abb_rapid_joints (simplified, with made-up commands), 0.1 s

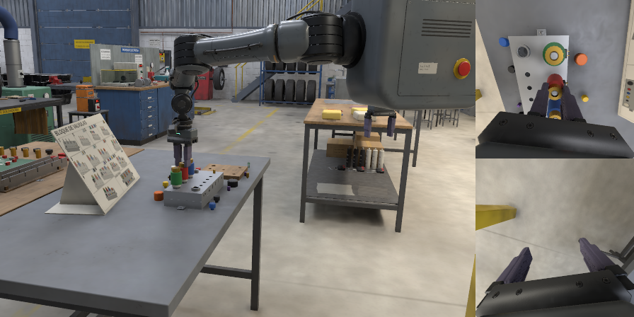R joints 102 43 -115 93 -72 7 139, 518 -289 205, 0 0 -100, 0 100 0, 94. L joints 80 56 -97 66 -74 1 59, 526 492 128, 0 0 -100, 66 75 0, 26. Torso joints 531. Base. Camera -891 730 485, 93 -29 -23, -29 -96 2
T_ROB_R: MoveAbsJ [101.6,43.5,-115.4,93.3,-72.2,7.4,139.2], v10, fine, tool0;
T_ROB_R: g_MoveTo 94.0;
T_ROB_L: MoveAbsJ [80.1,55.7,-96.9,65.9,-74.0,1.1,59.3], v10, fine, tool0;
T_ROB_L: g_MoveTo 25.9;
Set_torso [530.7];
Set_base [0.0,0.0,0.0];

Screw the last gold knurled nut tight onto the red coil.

T_ROB_L: MoveAbsJ [82.1,55.6,-100.5,66.3,-72.7,2.7,31.3], v150, fine, tool0;
T_ROB_L: g_MoveTo 16.4;
